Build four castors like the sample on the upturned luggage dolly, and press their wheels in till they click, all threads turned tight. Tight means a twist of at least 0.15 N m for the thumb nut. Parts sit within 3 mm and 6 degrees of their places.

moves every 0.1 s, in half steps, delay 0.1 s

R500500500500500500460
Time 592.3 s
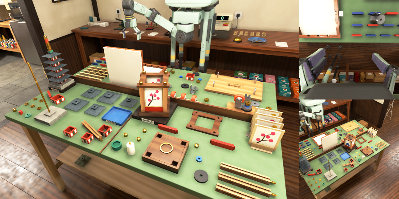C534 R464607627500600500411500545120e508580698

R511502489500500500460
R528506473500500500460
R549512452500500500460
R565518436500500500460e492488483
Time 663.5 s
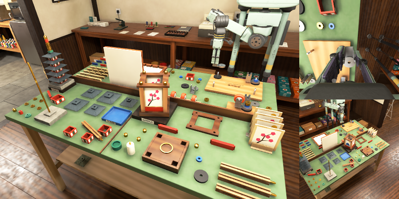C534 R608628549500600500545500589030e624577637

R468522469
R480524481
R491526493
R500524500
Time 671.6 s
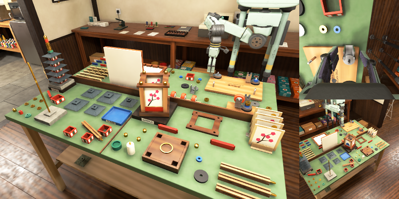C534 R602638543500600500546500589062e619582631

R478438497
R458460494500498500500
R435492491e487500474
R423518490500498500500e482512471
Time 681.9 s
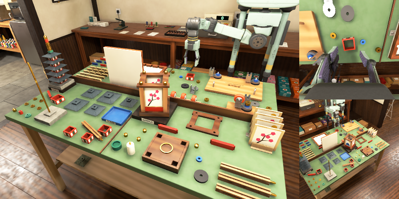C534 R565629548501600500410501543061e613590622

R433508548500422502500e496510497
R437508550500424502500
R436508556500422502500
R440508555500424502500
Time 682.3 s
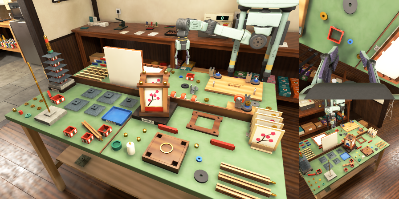C534 R551631558501600499401501489061e611593621

R449518552502432502500e496508497
R458526545502442502500e500508502
R474534529500462502500
R488536517500482502500
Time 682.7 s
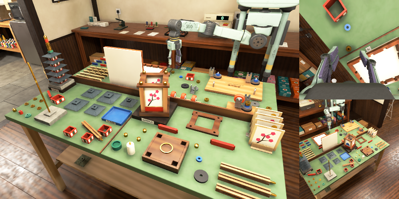C534 R540634569501600500417501444061e611595620

R496522503
R498508500500498500500
R500500498
hold
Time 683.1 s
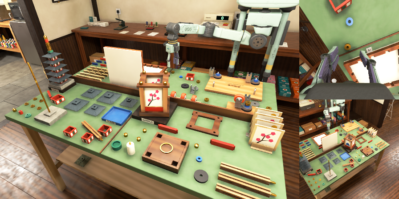C534 R538639571500600500423500437061e611598621

hold
hold
R500500500500500500475
hold
hold
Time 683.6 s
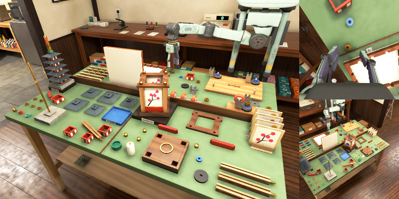C534 R538639571500600500423500437059e610598621

hold
hold
hold
R504510503
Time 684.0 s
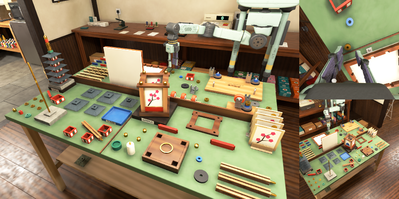C534 R538640571500600500423500437036e610598621

R510528503
R511546506502502500500
R506558503
R500554500e503526510
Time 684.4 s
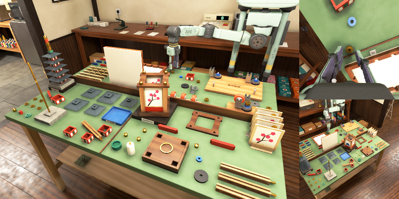C534 R540646571500600501422501437036e611601624

R500542500e501514506
R500522500
R500510500
R500502500
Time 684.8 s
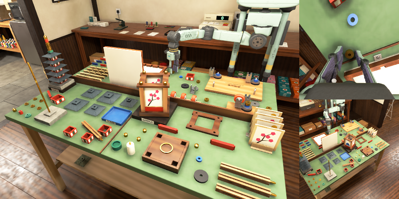C534 R540654571500600501422501437036e611605625

hold
hold
R500500500500500500481
hold
hold
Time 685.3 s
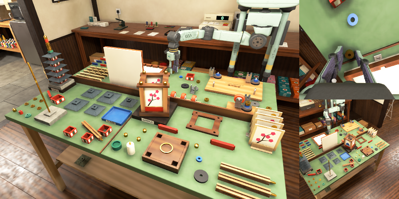C534 R540654571500600501422501437033e611605625

hold
hold
hold
hold
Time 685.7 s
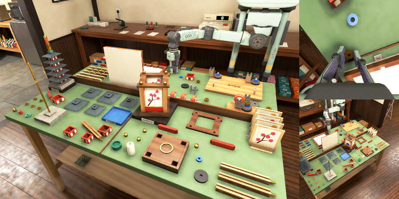C534 R540654571500600501422501437024e611605625

R500500500498500500490
R500488500
R500468500
R500440500
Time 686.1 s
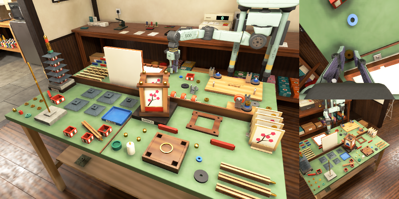C534 R540652571500600500422500437024e611605625

R500414500
R509408495502498500500e506448489
R524418489500494502500e510448501
R547444478500488500500e516450514
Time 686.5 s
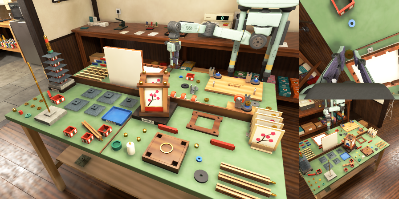C534 R541636571500600500423500436024e611597623

R573464465500482500500e520464529
R590482458500476498500e518480531
R597488454500474498500e516492528
R599490455498474498500e513494522
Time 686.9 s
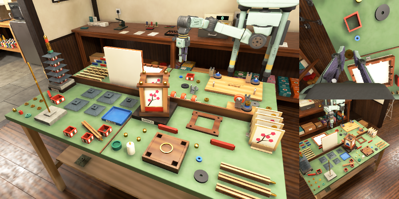C534 R554629565499600500431499428024e615589628

R599488455498476498500e510498517
R599488453500476498500e507492509
R599488453500474498500e502492500
R599488453500474498500e501492496
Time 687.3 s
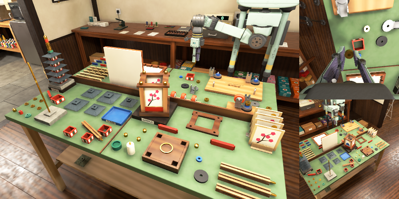C534 R577626554499600500446500416024e617588632

R599490453498474498500e497496492
R599494453498476498500e494496485
R599496453500476498500e492494481
R595502454500476498500e491494477
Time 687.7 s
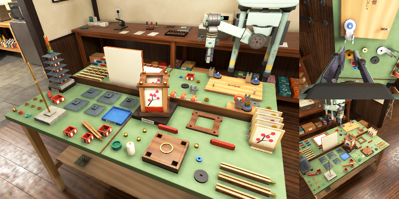C534 R598625545499600500462500407024e617586631

R582510460500478498500e489500476
R558520471498484498500e490506483
R530530486
R509528495
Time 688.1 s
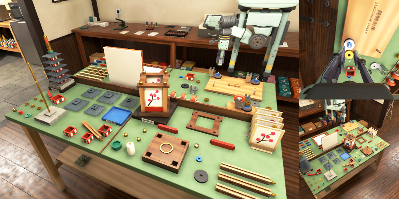C534 R613627537500600500475500403024e615585626

hold
hold
R500500500
hold
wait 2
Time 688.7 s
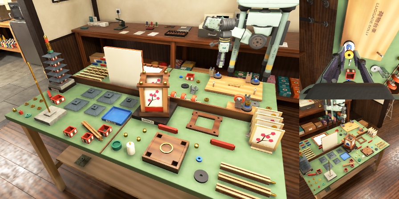C534 R613630537500600500475500403024e615587626

hold
R498516502500498500500
R496532501
R496536501
R498530500
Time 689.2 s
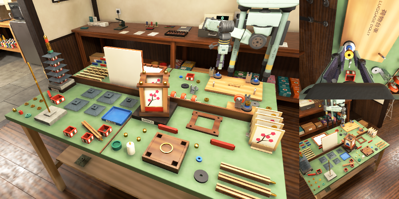C534 R613633537500600500476500403024e614589626

R500524502
R500520500e500504502
R500518500e500502500
R500516500e500502500
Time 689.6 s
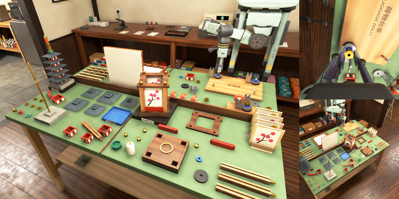C534 R612639537500600500476500403024e614592627

R500510500
R500504500
hold
hold
R500502500500548500500
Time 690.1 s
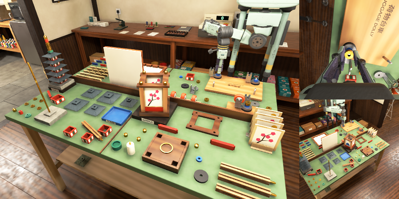C534 R612641537500600500476500403023e614593627

R500502500500598500500e510468501
R500502500500624500500
R500502500500626500500e516452500
R500502500502626500500
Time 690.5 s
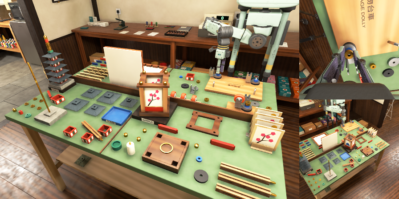C534 R612641537500600499429500430023e615588628

R500500502500624500500e508478499
R500500502500628500500
R500500502500626498500e498504500
R499500504500626498500
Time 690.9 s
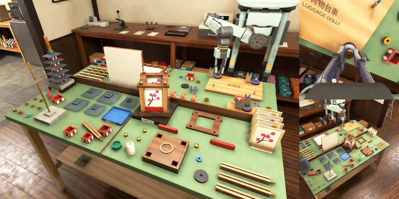C534 R612641537499600499400499501023e617582628

R501500504500624498500e498508502
R501500504500624498500
R502500502500626498500e496512499
R504500503500626498500
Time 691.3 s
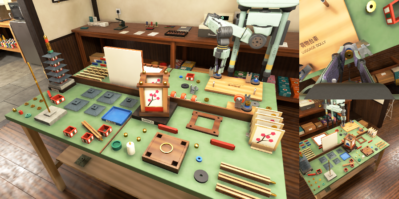C534 R611641537499600500448500585023e617582628

R504500503500628498500e500502502
R504500503500628498500e502496502
R504500503500616498500e502500502
R504500501500576500500
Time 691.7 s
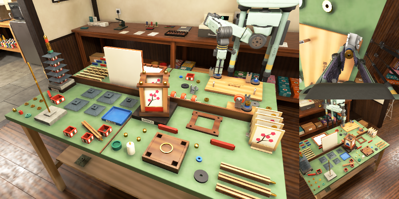C534 R611641538500600500535500594023e617582628

hold
hold
R504500501498500498500
hold
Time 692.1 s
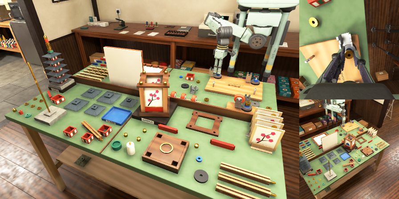C534 R611641538499600500564500577023e618581628

hold
R504500499500448500510
R504500499500398500506
R504500499500376500500e482548496
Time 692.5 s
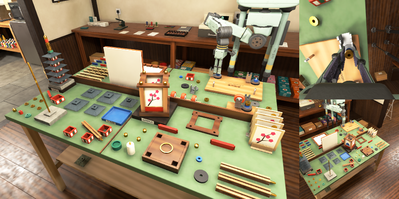C534 R611641538500600500554500584023e617583628

R500500498500372500500
R500500498500372500500e485544492
R500500498500376500500
R502500500500376500500e495516495
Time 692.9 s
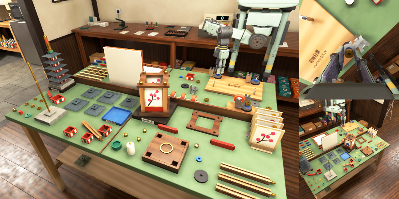C534 R612641538500600500468500595029e614593627

R502500500500376500500e502492500
R500500502502374500500
R500500500500374500500e500500500
R500502498500376500500e500496498
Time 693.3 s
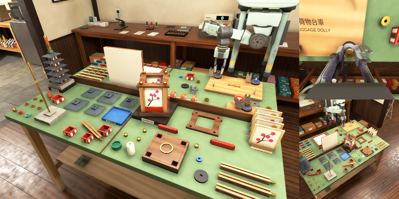C534 R612641538500600500406500534029e613596627

R500500500500374502500e500498498
R500500500500372500500e501496504
R500500500500374500500e500504502
R500500500500376500500e502496502
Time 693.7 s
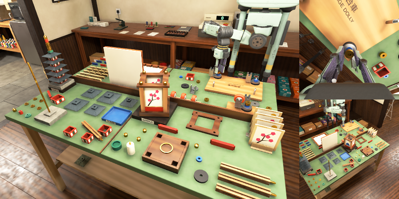C534 R612641538500600500415500448029e613595627

R500500500500382500500e500498498
R500500502500424500500
R500500500500470500500
hold
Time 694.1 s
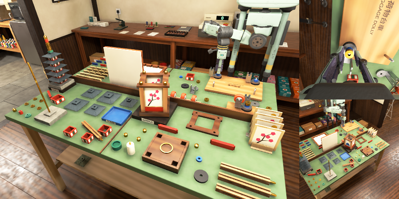C534 R612641538500600500474500403029e613595627

R500500500500500500500
R500500500500508500491
R500500500500550500500e506480503
R500500500500596500500
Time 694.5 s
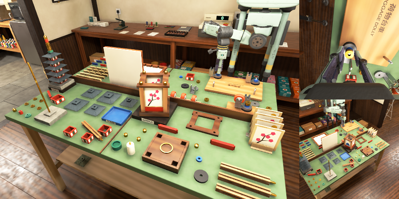C534 R612641538500600500476500403029e613595627

R500500502500620500500e513458506
R500500502500626500500
R502500502500626500494e516454502
R502500500500626500500e518450500
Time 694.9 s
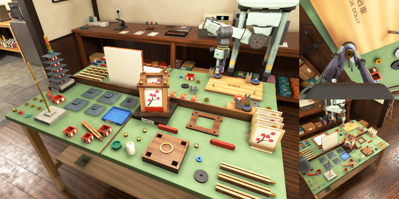C534 R612641538500600500415500448024e615588628

R502500500500624498500e508476499
R502498500500626498500
R502498500500624500500e498504500
R502498500500626500500
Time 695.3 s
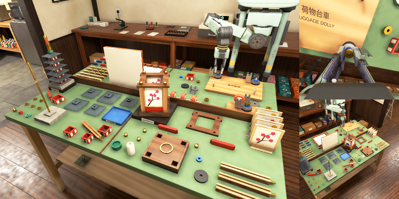C534 R612642538500600500406500534023e618582628

R502498500500624498500e498506500
R502498500500626500500e500498500
R500498500500626500500e496508499
R500498500500624500500
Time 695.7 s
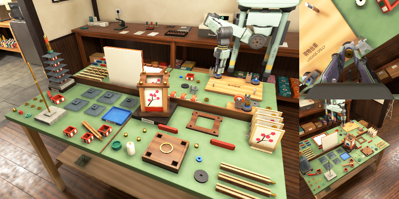C534 R612642538500600500469500595023e618582628

R500498500500624500500e498506500
R500498500500620500500
R500498500498576500500
R500498500500530500500
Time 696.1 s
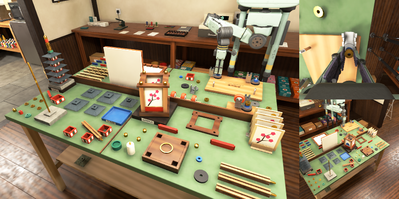C534 R612642538500600500553500585023e617582628

hold
R500498500500500500500
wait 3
R500496500
hold
hold
R500496500500450500510
